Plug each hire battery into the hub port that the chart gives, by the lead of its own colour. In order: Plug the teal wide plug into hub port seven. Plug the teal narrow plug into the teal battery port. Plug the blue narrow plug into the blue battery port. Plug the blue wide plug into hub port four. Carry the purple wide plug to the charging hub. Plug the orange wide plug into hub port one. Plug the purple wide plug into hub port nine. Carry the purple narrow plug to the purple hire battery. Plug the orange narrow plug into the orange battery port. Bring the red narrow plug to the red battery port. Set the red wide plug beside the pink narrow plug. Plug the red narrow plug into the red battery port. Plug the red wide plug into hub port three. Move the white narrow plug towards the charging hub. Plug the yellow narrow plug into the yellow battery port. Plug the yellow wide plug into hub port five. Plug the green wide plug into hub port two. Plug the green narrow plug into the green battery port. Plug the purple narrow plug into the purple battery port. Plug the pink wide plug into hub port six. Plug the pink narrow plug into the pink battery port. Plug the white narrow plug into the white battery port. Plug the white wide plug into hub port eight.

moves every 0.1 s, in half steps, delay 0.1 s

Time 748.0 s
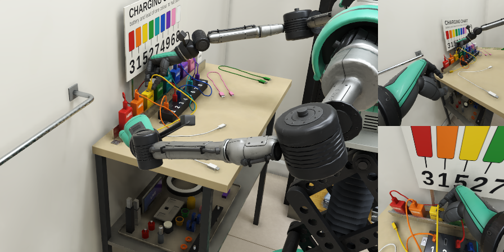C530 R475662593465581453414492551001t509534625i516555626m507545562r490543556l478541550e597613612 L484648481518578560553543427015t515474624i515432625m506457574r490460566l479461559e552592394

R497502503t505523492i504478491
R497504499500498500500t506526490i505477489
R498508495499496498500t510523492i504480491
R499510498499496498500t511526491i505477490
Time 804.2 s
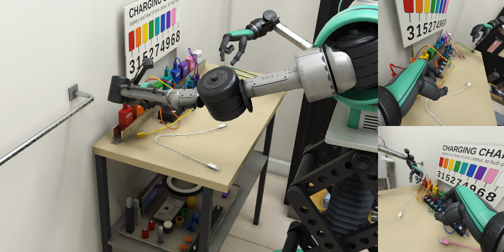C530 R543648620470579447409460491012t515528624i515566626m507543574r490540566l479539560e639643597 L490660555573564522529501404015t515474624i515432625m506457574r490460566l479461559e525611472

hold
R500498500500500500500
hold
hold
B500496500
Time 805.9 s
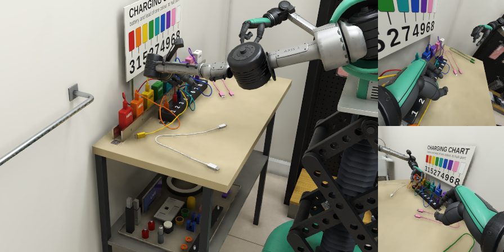C530 R565649665469579446410458491012t515528624i515566626m507543574r490540566l479539560e659643639 L511660600573564522529501404015t515474624i515432625m506457574r490460566l479461559e544611515

B499458500
B499465500
B499473500
B500482500
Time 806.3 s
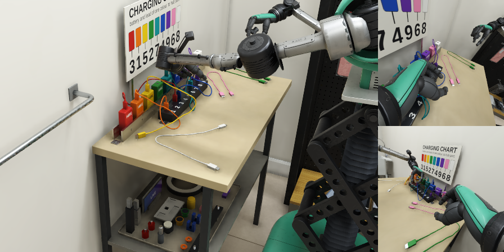C530 R572649681469579446410458491012t515528624i515566626m507543574r490540566l479539560e667643656 L518660616573564522529501404015t515474624i515432625m506457574r490460566l479461559e552611532

hold
hold
hold
hold
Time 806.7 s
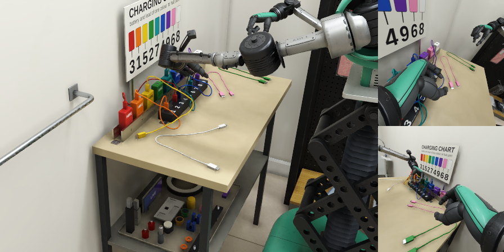C530 R573649683469579446410458491012t515528624i515566626m507543574r490540566l479539560e669643660 L519660618573564522529501404015t515474624i515432625m506457574r490460566l479461559e554611536

hold
hold
hold
hold
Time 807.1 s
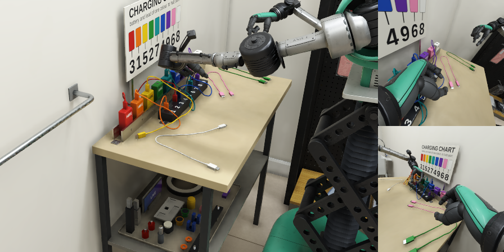C530 R573649683469579446410458491012t515528624i515566626m507543574r490540566l479539560e669643660 L519660618573564522529501404015t515474624i515432625m506457574r490460566l479461559e554611536

hold
L493494488499500503500
L484488474498500505500
L468480453498498510500
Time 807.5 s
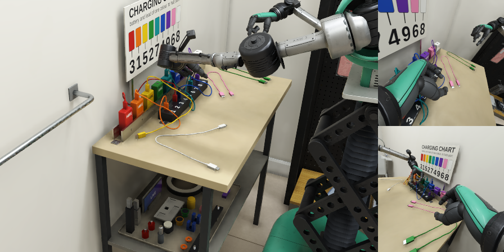C530 R573649683469579447410458491012t515528624i515566626m507543574r490540566l479539560e669643660 L518660616572565522529501404015t515474624i515432625m506457574r490460566l479461559e554611535

L458474433496498515500
L449468420495498518500
L446466417495498518500
L445466415495498518500
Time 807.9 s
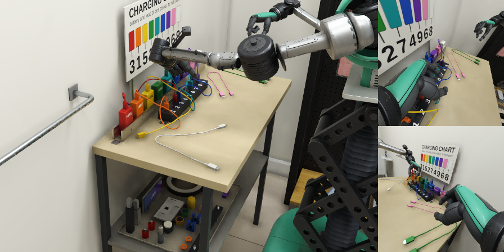C530 R573649683469579447410458491012t515528624i515566626m507543574r490540566l479539560e669643660 L508654602565573521530501405015t515474624i515432625m506457574r490460566l479461559e551609524

L447468419493500518500e493468455
L453472427493500523500e493470455
L458480435492498526500e498476451
L469490448491496528500
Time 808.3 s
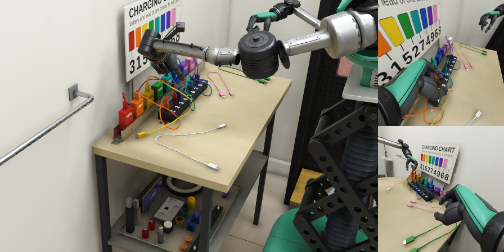C530 R573649683469579447410458491012t515528624i515566626m507543574r490540566l479539560e669643660 L497649585552584518531501405015t515474624i515432625m506457574r490460566l479461559e549603513

L478498459490496531500
L484502468488498533500
L485504470487498536500
L485504472487496536500
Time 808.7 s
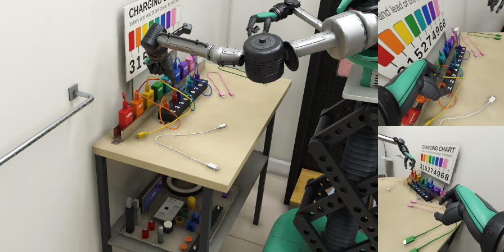C530 R573649683469579447410458491012t515528624i515566626m507543574r490540566l479539560e669643660 L491649577531594512533501406015t515474624i515432625m506457574r490460566l479461559e550600502

L485504472487496536500
L485504472487496534500
L485506470487496534500
L485506470487496534500
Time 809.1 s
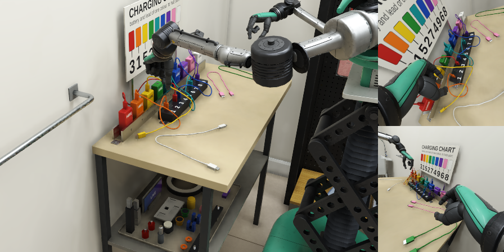C530 R573649683469579447410458491012t515528624i515566626m507543574r490540566l479539560e669643660 L487650570505600502536500407015t515474624i515432625m506457574r490460566l479461559e553598491

L485508470487496534500
L485508472487496534500
L485508472485498535500
L485508470485498535500e514488472
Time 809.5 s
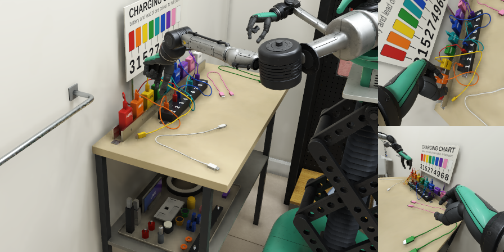C530 R573649683469579447410458491012t515528624i515566626m507543574r490540566l479539560e669643660 L483651563480598492539501408015t515474624i515432625m506457574r490460566l479461559e556597484

L485508470485496535500
L483508470485496535500
L483508472485496535500
L483508472485496535500
